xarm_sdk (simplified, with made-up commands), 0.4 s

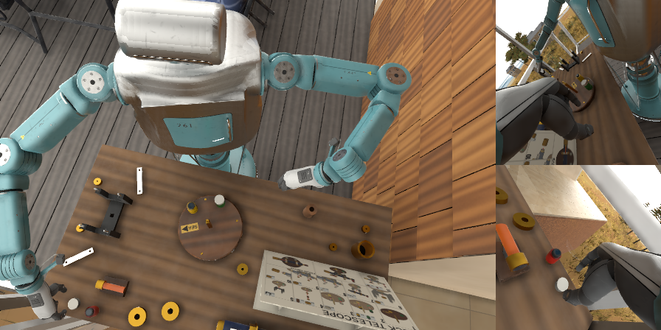R 591 -461 84, -1 0 -100, 100 9 -1, 30, tips 15 16 124, 16 78 125, 6 43 74. L 329 265 214, 0 -1 -100, -3 100 -1, 29, tips 15 -17 124, 15 -78 125, 6 -43 74. Base. Camera 577 82 1122, -34 6 -94, 10 99 2
right.set_servo_cartesian([590.6, -460.6, 83.8, -179.6, -0.3, 95.1])
right.set_gripper_position(261)
right.move_thumb(15.4, 16.0, 123.9)
right.move_index(15.6, 77.8, 125.2)
right.move_middle(6.4, 43.2, 73.7)
left.set_servo_cartesian([329.2, 265.2, 214.2, -179.5, 0.2, -178.4])
left.set_gripper_position(256)
left.move_thumb(15.0, -16.6, 124.4)
left.move_index(15.4, -77.5, 125.4)
left.move_middle(5.8, -43.4, 74.0)
base.move(0.0, 0.0, 0.0)

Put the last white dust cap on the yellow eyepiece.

right.set_servo_cartesian([602.1, -466.2, 55.1, -180.1, 0.1, 91.8])
right.set_gripper_position(263)
right.move_thumb(15.6, 15.7, 123.9)
right.move_middle(6.5, 43.2, 73.8)
left.set_servo_cartesian([333.8, 366.0, 225.0, -179.7, -0.2, -164.7])
left.set_gripper_position(252)
left.move_thumb(14.8, -16.9, 124.2)
left.move_index(15.2, -76.8, 125.3)
left.move_middle(5.7, -43.4, 74.1)
base.move(0.1, -0.1, 0.0)
